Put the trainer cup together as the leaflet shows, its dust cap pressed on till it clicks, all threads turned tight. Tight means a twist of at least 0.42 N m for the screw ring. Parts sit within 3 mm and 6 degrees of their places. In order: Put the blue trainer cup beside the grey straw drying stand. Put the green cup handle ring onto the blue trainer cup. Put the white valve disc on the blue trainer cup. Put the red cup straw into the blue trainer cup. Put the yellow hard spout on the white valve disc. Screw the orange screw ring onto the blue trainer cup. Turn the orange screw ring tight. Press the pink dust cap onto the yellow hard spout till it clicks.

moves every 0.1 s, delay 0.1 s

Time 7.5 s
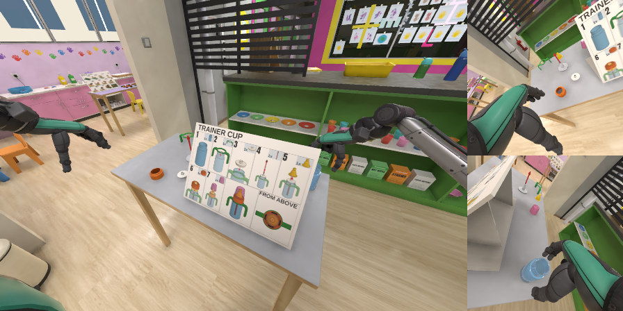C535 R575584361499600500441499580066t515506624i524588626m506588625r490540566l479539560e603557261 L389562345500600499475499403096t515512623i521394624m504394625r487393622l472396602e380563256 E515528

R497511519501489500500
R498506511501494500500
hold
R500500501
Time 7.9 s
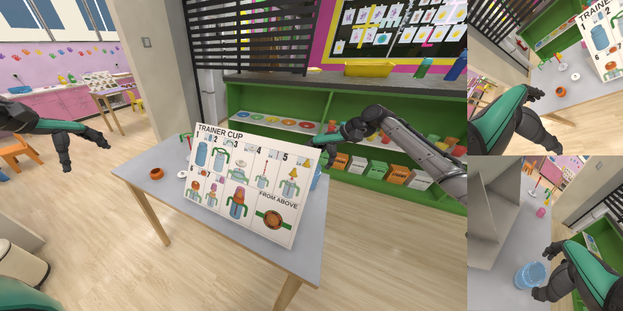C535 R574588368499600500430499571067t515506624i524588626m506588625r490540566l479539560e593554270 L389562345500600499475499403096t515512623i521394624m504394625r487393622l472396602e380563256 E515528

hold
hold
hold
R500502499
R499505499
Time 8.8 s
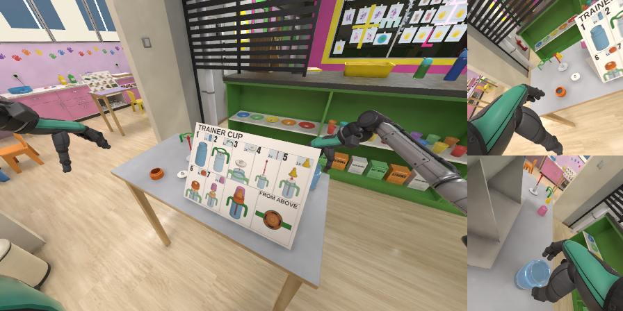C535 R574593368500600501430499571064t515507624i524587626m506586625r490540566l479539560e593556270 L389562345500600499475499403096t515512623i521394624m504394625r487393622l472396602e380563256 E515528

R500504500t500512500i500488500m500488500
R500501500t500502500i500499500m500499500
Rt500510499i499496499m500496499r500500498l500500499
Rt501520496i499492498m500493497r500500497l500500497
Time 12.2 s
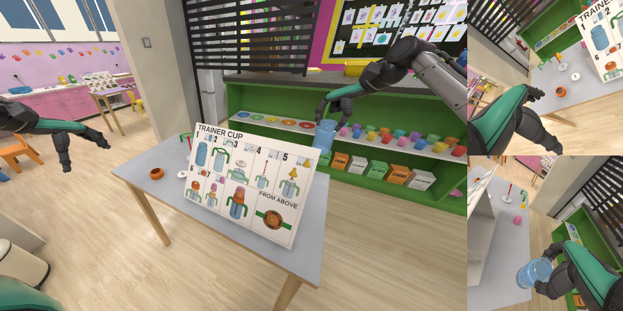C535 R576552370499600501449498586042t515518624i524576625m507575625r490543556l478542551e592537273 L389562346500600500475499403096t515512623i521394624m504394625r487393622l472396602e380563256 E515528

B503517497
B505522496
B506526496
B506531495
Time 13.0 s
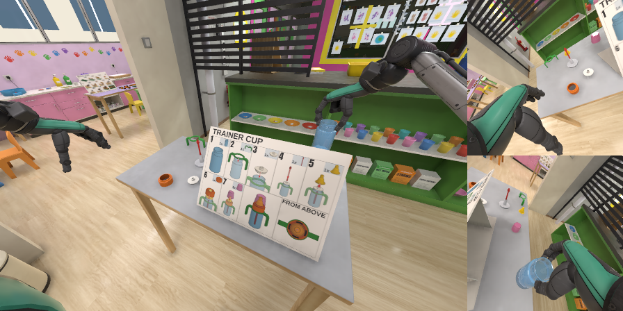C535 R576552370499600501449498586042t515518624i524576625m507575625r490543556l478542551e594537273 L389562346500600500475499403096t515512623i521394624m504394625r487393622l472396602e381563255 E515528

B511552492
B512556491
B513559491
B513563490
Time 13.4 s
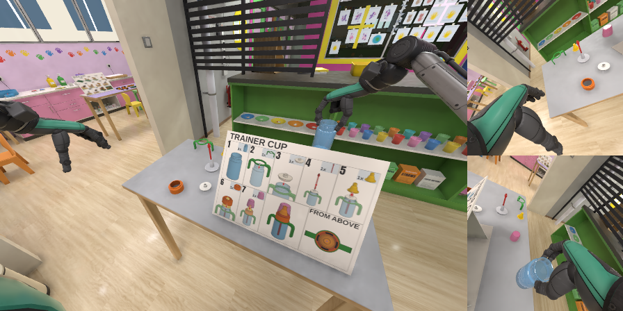C535 R576553370499600501449498586042t515518624i524576625m507575625r490543556l478542551e595537273 L389562346500600500475499403096t515512623i521394624m504394625r487393622l472396602e382563254 E515528

B513565490
B514568489
B515570489
B516573488
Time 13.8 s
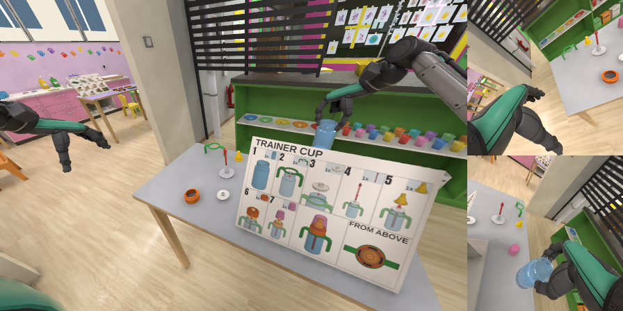C535 R576552370499600501449499586042t515518624i524576625m507575625r490543556l478542551e595537272 L389562346500600500475499403096t515512623i521394624m504394625r487393622l472396602e383563254 E515528

B516574488
B516575488
B516576488
B517577487
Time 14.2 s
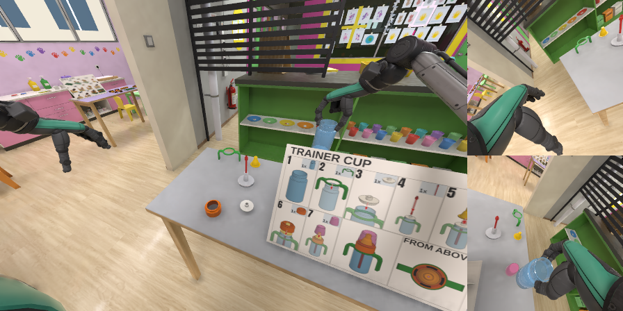C535 R576553370499600501449499586042t515518624i524576625m507575625r490543556l478542551e596537272 L389562345500600499475499403096t515512623i521394624m504394625r487393622l472396602e383563254 E515528

B517577487
B517577488
B516577488
B516577488
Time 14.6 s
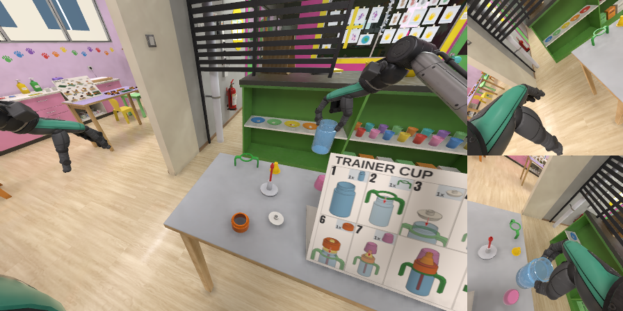C535 R576553370499600501449499586042t515518624i524576625m507575625r490543556l478542551e596537272 L389562345500600499475499403096t515512623i521394624m504394625r487393622l472396602e383563254 E515528

B516576488
B516574488
B516572488
B515570488
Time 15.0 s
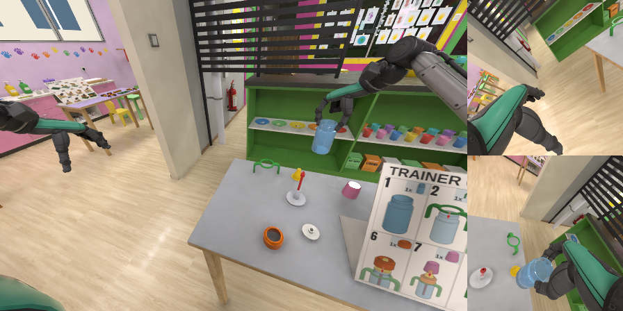C535 R576552370500600501449499586042t515518624i524576625m507575625r490543556l478542551e596537272 L389562345500600499475499403096t515512623i521394624m504394625r487393622l472396602e383563254 E515528

B515569489
B514566489
B513563490
B512560490
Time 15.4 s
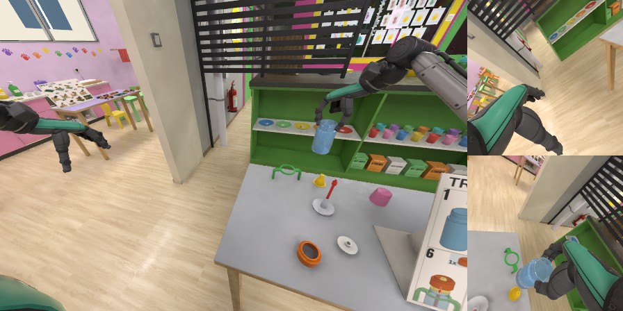C535 R576552370500600501449499586042t515518624i524576625m507575625r490543556l478542551e593537273 L389562345500600499475499403096t515512623i521394624m504394625r487393622l472396602e380563256 E515528

B512557491
B511553492
B510549493
B510545493
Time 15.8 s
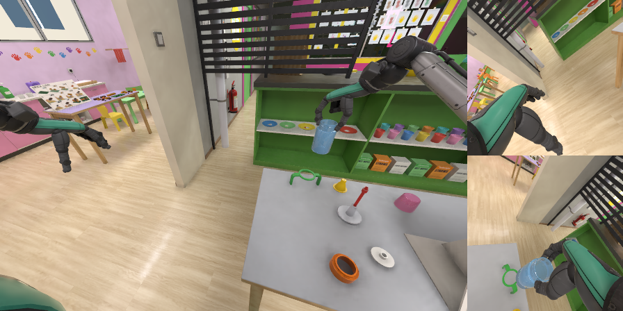C535 R576553370500600501449499586042t515518624i524576625m507575625r490543556l478542551e595537272 L389562345500600499475499403096t515512623i521394624m504394625r487393622l472396602e382563254 E515528

B509541493
B508537494
B506533495
B506528495
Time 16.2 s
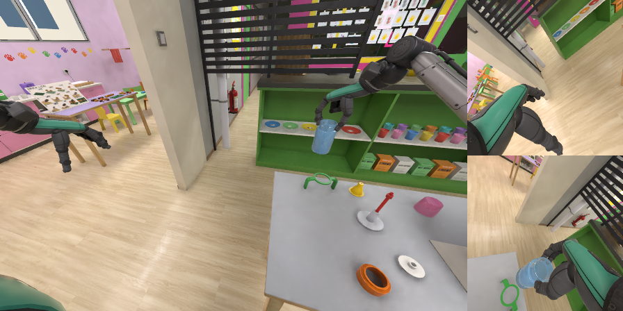C535 R576553370499600501449499586042t515518624i524576625m507575625r490543556l478542551e594537273 L389562345500600499475499403096t515512623i521394624m504394625r487393622l472396602e381563255 E515528

B504522496
B504517497
B502513498
B502508499
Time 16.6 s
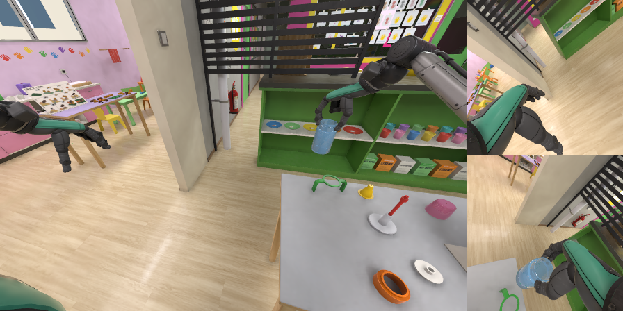C535 R576553370499600501449499586042t515518624i524576625m507575625r490543556l478542551e592537273 L389562345500600499475499403096t515512623i521394624m504394625r487393622l472396602e380563256 E515528

hold
hold
hold
E496500
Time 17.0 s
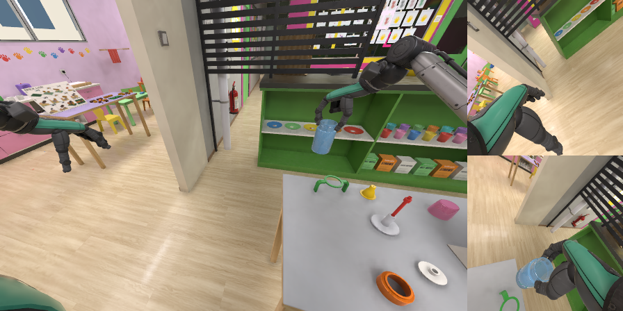C535 R576553370499600501449499586042t515518624i524576625m507575625r490543556l478542551e592537273 L389562345500600499475499403096t515512623i521394624m504394625r487393622l472396602e380563256 E515528

E477503
E446507
E410512
E384515
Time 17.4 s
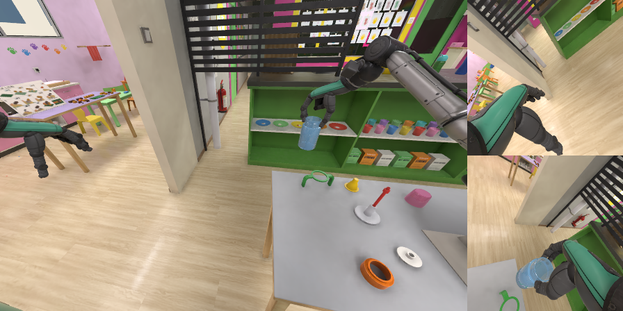C536 R560552378499600501440499580042t515518624i524576625m507575625r490543556l478542551e587536283 L377562333500600499486499401096t515512623i521394624m504394625r487393622l472396602e378562243 E509528

Rt503521496m499491498 E373516
E383515
E410512
hold
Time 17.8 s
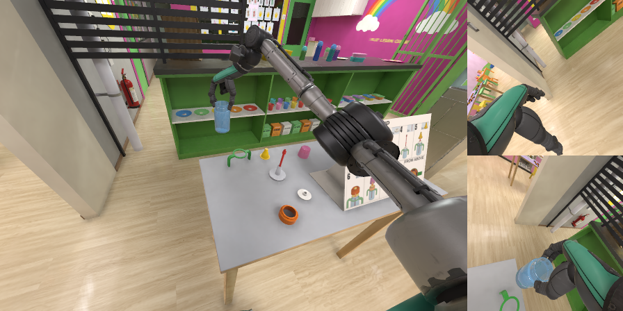C539 R484551389499600501410499543042t516518624i524576625m506575625r490543556l478542551e551535318 L342560264500600499533499406096t515512623i521394624m504394625r487393622l472396602e385561185 E481532

hold
hold
hold
hold
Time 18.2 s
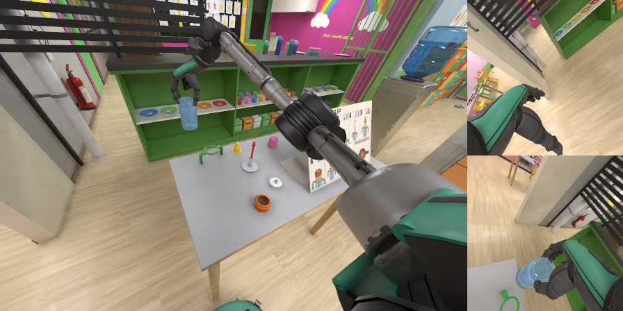C540 R463551386499600501405499530042t516518624i524576625m506575625r490543556l478542551e539535324 L339560243500600499546499411096t515512623i521394624m504394625r487393622l472396602e392561170 E473533

hold
Rt501521495i499489498
R501500499 L501500501500501500500t500496501i500504501m500504500r500505500l500503502
R505503497 L504502503500502500500m500505500
R510507494 L509504508500505500500i500505501m500505500r500505500l500503502
R518513491 L515508514500509500500t500496500i500503500m500501500r500504500l500503502
R525519487500501500500 L521512521500513500500t500493502i500504501m500501501
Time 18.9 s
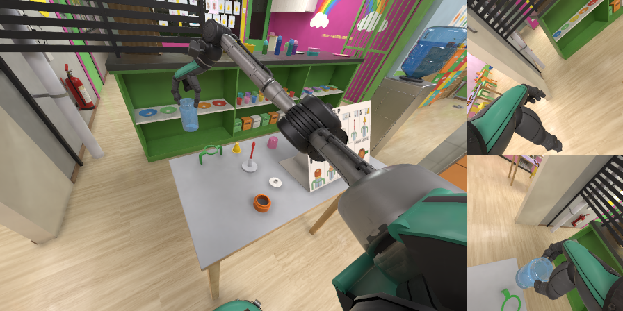C540 R464552385499600501405499530042t516518624i524577625m506575625r490543556l478542551e542537325 L341561245500600499543499410094t515508624i521399625m504398625r488398622l472399604e392561170 E473533

R532524483 L527516526500517500500t500498500i500501500m500501500r500501500l500501500
R535527481500501500500 L531518530500519500500t500496501i500502500r500501500l500501500
R537529480499501500500 L532519531501520500500t500491501i500505501m500503500
R537530479499501500500 L531520531501520500500t500501500i500499500m500501500
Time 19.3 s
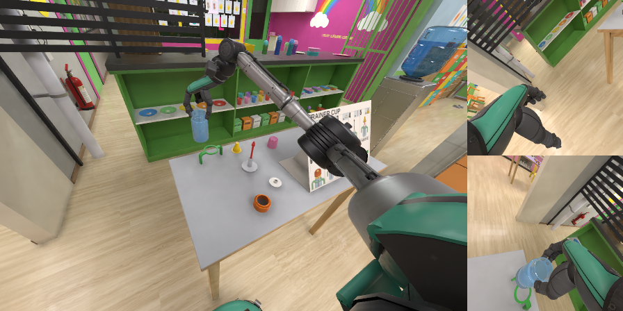C540 R476561379499600502405498532042t516519624i524577625m506575625r490543556l478542551e558548323 L350567254500600499522499403087t515504625i521402626m504400625r488401622l472401605e391562171 E473533

R537529479499501500500t500520496 L531521530501519499500t499500500i500501500
R536530480 L531522530500519499500t500506499i500497499m500501500l501502501
R533531482499501500500e542506480 L532523531500520500500t500503499e492487507
R529532484 L531523531501520500500e490484509
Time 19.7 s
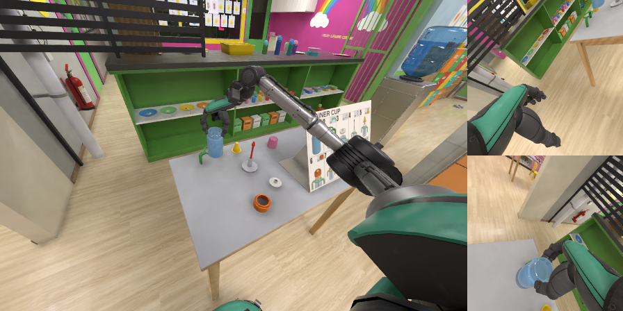C540 R490573371499600501406498533042t515518624i524577625m506575625r490543556l478542551e577555317 L363576267500600499495499400085t515502625i521404626m504401626r488401622l472402605e390560174 E473533

R524532487 L531524531501519500500e490487514
R518531490 L530526531501519499500e492499521
R512526494500501499500 L530526531501520499500e496514529
R507521496 L530527532501520499500e500527535
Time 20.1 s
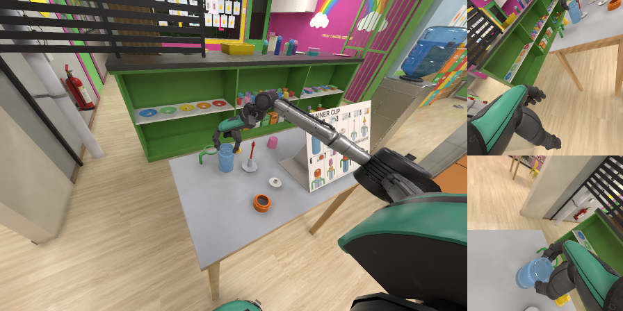C540 R500588365498600501406498534042t514518624i524576625m506575625r490543556l478542551e591556309 L377587281500600499465499406088t515505625i521402625m504402626r488401622l473403606e385558183 E473533

R503515498 L531527532501519500500
R501510500 L531527531501519500500
R501506500 L530527531501519500500
R500503500 L530528530501519500500
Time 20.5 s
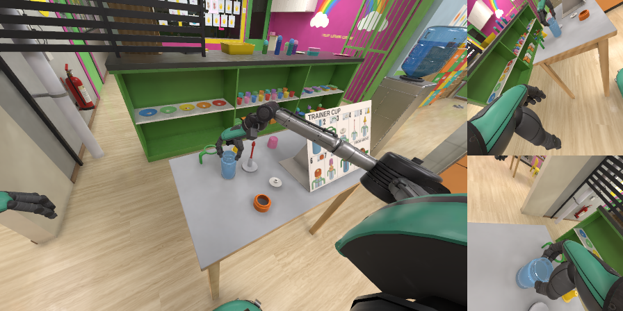C540 R502594364499600501406499534042t514518624i524576625m506575625r490543556l478542551e592557308 L389598293500600499441499419088t515505625i521402625m504402626r488401622l473403606e387568198 E473533

L530529529501519500500
L529529529501518500500
L527528528501517500500
L525525525501515501500
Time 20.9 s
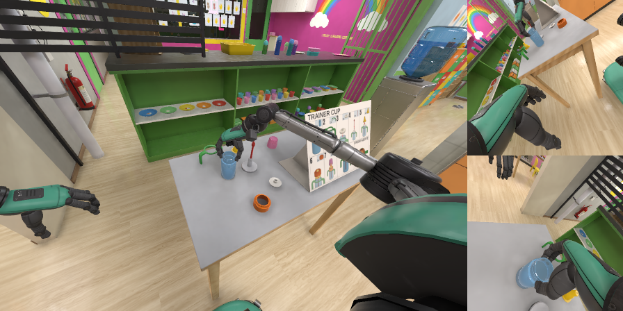C540 R502594364499600501406499534042t514518624i524576625m506575625r490543556l478542551e592557308 L399608304500600499424500435088t515505625i521402625m504402626r488401622l473403606e391574210 E473533

L521521520501513501500
L516516516501510500500
L510511511500507500500
L506506506
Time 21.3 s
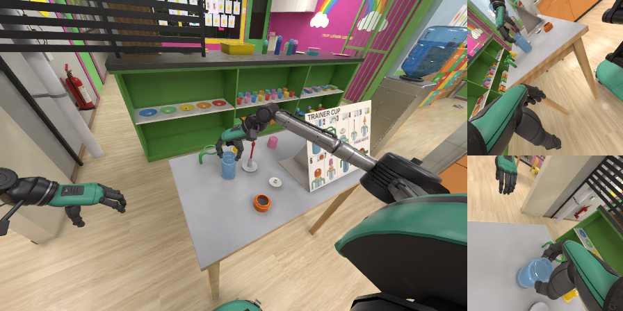C540 R502594364499600501406499534042t514518624i524576625m506575625r490543556l478542551e592557308 L409618313500600500413500452088t515505625i521402625m504402626r488401622l473403606e397577223 E473533

Rt503521496 L502502502500501500500
hold
hold
hold
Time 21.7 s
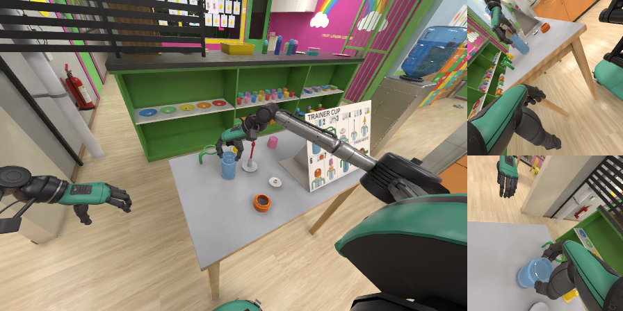C540 R502594364499600501406499534042t515518624i524576625m506575625r490543556l478542551e592557308 L410619314500600500412500453088t515505625i521402625m504402626r488401622l473403606e397578224 E473533

hold
R500501500500499500500t502518496i499491499m500493498
R500501500500498500500t501507499i500496500m500497499
R501500500500499500500t500499500i500501500m500501500
R501498500500501500500i500501500
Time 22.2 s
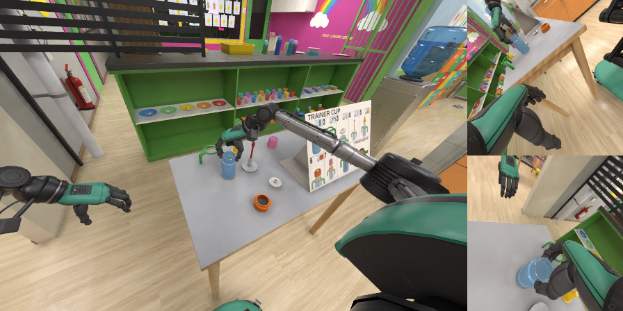C540 R502594364499600501406499533043t515517624i524577625m506575625r490543556l478542551e592557308 L409619314500600500412500453088t515505625i521402625m504402626r488401622l473403606e397578224 E473533

R501493500t500499500i500502500m500502500
R500488501500501500500m500501500
R497483505500503500500t500498500i500503500m500503500
R492483509500506500500t500492500i500508500m500508500r500498504l501498502
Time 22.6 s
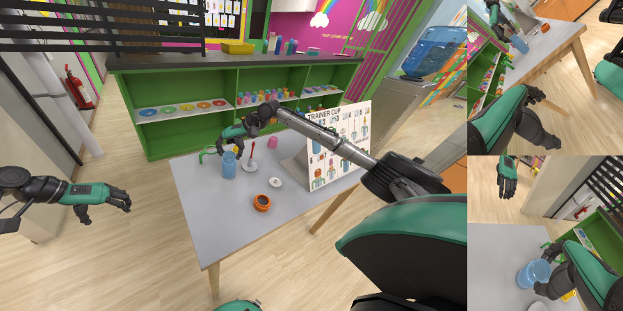C540 R502591365499600501406499535047t515516624i524579625m506577625r490543556l478542551e592557308 L409619314500600500412500453088t515505625i521402625m504402626r488401622l473403606e397578224 E473533

R485486517500511500500t500487500i500513500m500513500r500499503l501498503
R480492522500514500500t500486500i500513500m500514500r500498507l500498505
R476497527500518500500t500491500i500507500r500500504
R474502529500519500500r500500504
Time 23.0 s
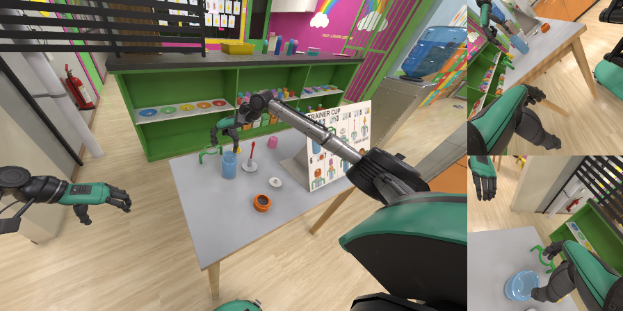C540 R496586372499600501413499549074t515503625i524592625m506591625r490541561l478539555e586557312 L409619314500600500412500453088t515505625i521402625m504402626r488401622l473403606e397577224 E473533

R474511529500519500500r500500502l501500502
R475519528501518500500r500500502 L500500500
R479525524501516500500r500500502l501500502
R483525519501513500500r500500502l500500502
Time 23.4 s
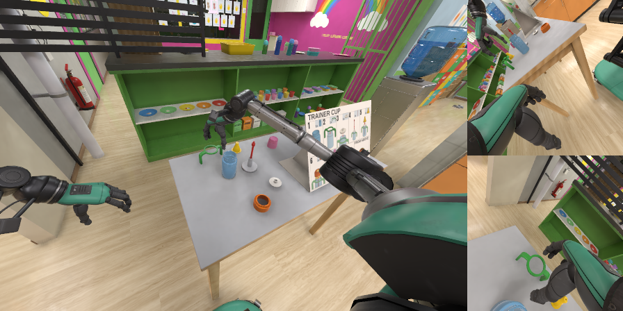C540 R486591383499600500428499569078t515500625i524593625m506593625r490541564l479539558e572560317 L409619314500600500412500453088t515505625i521402625m504402626r488401622l473403606e397578224 E473533

R489521512501509500500r500499501
R494514507501505500500r500499501
R498507503
hold
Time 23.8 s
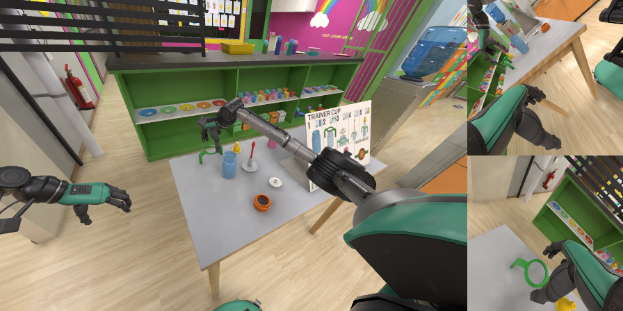C540 R482598388499600500436499577078t515500625i524593625m506593625r490541566l478539559e565563318 L409619314500600500412500453088t515505625i521402625m504402626r488401622l473403606e397578224 E473533

hold
hold
R500503499
R500506499e502499500
R500510498
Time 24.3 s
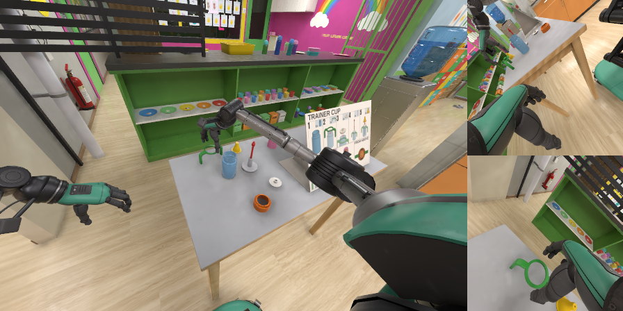C540 R482599388499600501436499577078t515500625i524593625m506593625r490540566l478539559e565563318 L409619314500600500412500453088t515505625i521402625m504402626r488401622l473403606e397578224 E473533

R500511498500499500500t500502500i500498500m500497500
R500510498500500500500t500508500i500492500m500491500
R500505500500501500500t500511500i500488500m500488500
Rt500511500i500488500m500488500
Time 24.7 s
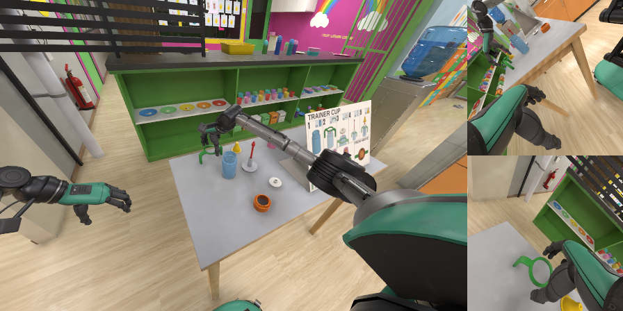C540 R482603387499600501436499576073t515502625i524591625m506590625r490540566l478539559e565564317 L409619314500600500412500453088t515505625i521402625m504402626r488401622l473403606e397578224 E473533

R500500500t500509500i500495500m500495500
Rt500503500i500499500m500499500
Rt501513499i499495500m500495499r500500498l501500498
Rt501523497i499489499m500489498r500500497
Rt502526496i498487498m500487497l501500497
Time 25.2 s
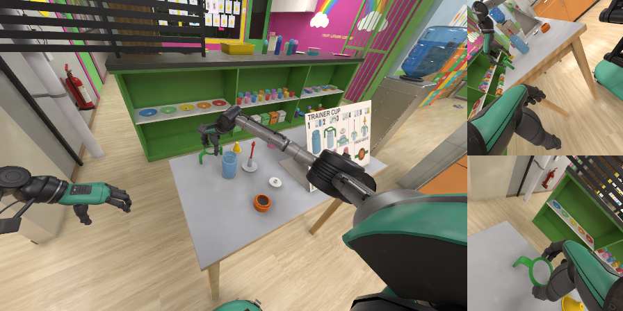C540 R481603388499600501436499577058t515509625i524583626m506583625r490540566l478539559e565564317 L409619314500600500412500453088t515505625i521402625m504402626r488401622l473403606e397578224 E473533

Rt501526496i498485498m500485497r500500497
R500498500t502526496i498485498m500485497r500500497l501500498
R500496500l501501498
R501490498500501500500t501527495r500500497l500501498
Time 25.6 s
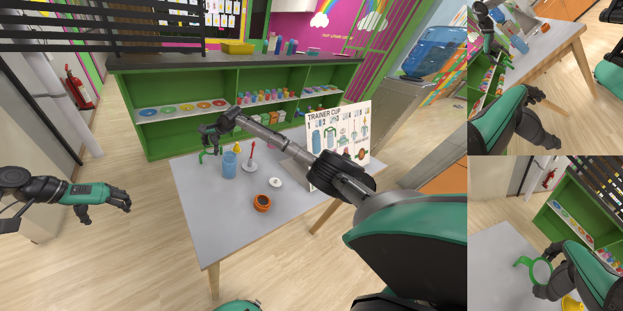C540 R482603388499600501436499577056t515510624i524582625m506582625r490540562l479539556e565564317 L409619314500600500412500453088t515505625i521402625m504402626r488401622l473403606e397578224 E473533

R504482496500503500500
R510473492500507500500r500501497l500500498
R517466486500512499500
R522463479500516499500r500501498l500501498
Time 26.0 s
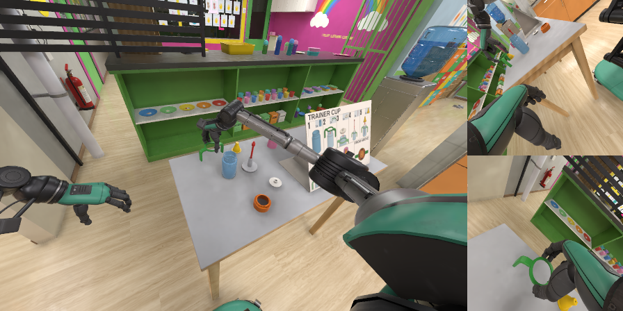C540 R484595385499600501442499581056t515510624i524582625m506582625r490541559l479540553e569561317 L409619314500600500412500453088t515505625i521402625m504402626r488401622l473403606e397578224 E473533

R526462474500519500500
R527464470500520500500
R527468468500521499500r500501499l500501499
R524476470499519499500e517489496
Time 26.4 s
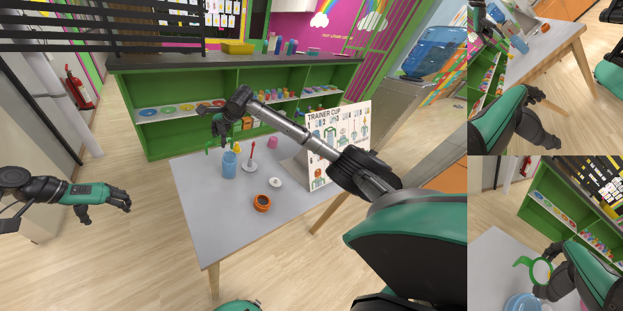C540 R494581375499600502464498593056t515510624i524582625m506582625r490541557l478541552e579558315 L409619314500600500412500453088t515505625i521402625m504402626r488401622l473403606e397578224 E473533

R520486473499517499500
R514498480499512499500
R508511487499508499500
R504519494
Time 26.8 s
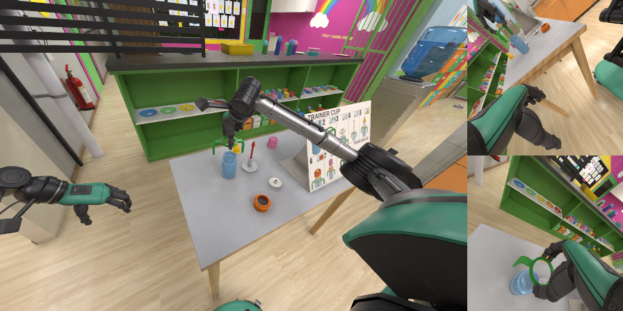C540 R501577366500600502483498599056t515510624i524582625m506582625r490542556l478542551e583556314 L409619314500600500412500453088t515505625i521402625m504402626r488401622l473403606e397578224 E473533

R502523498
R500520499
R500515499
R500508500
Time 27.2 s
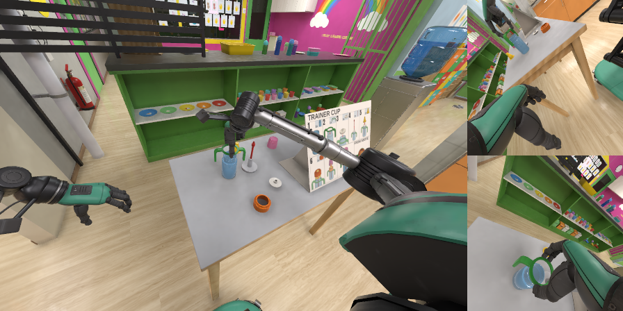C540 R502585364500600501486499599056t515510624i524582625m506582625r490542556l478542551e584558312 L409619314500600500412500453088t515505625i521402625m504402626r488401622l473403606e397578224 E473533

R500504500
hold
hold
hold
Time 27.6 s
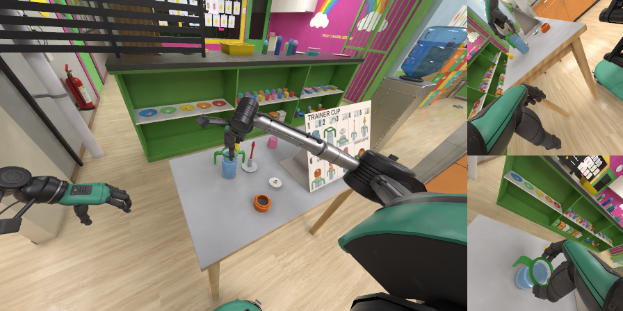C540 R502587364500600501486499599056t515510624i524582625m506582625r490542556l478542551e584559312 L409619314500600500412500453088t515505625i521402625m504402626r488401622l473403606e397578224 E473533

hold
R500500500
R500502500
R500504499
R500506499
R500506499
R500506500
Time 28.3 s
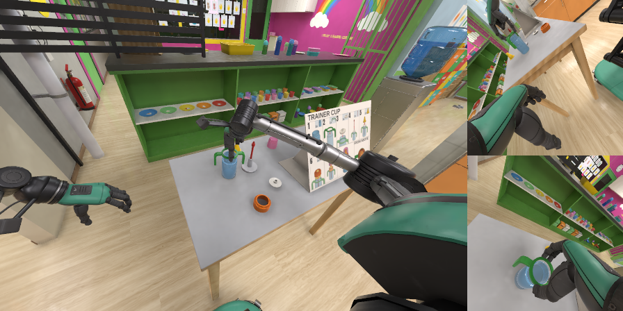C540 R502589364500600501486499599056t515510624i524582625m506582625r490542556l478542551e585560311 L409619314500600500412500453088t515505625i521402625m504402626r488401622l473403606e397578224 E473533

R500505500
R500505500
R500505500
R500507499
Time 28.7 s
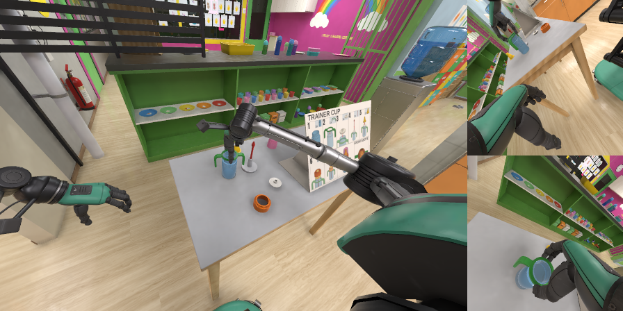C540 R502591364500600502486498599056t515510624i524581625m506582625r490542556l478542551e585560311 L409619314500600500412500453088t515505625i521402625m504402626r488401622l473403606e397578224 E473533

R500500500500500500500
hold
Rt502526496i498485498m501492498r499501499
hold
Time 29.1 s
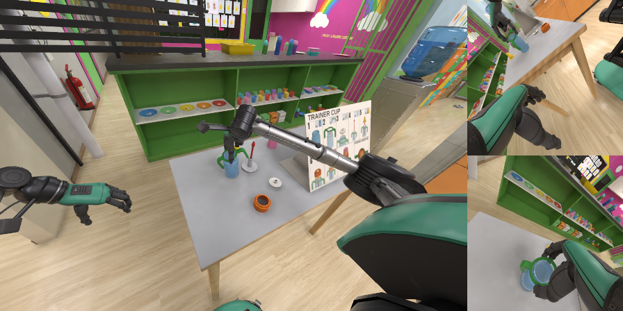C540 R502591364500600502486498599053t514511624i524582625m506577625r490542556l478542551e585560311 L409619314500600500412500453088t515505625i521402625m504402626r488401622l473403606e397578224 E473533

hold
hold
Rt503524497i498486499
Rt503521498i498487499m500495499
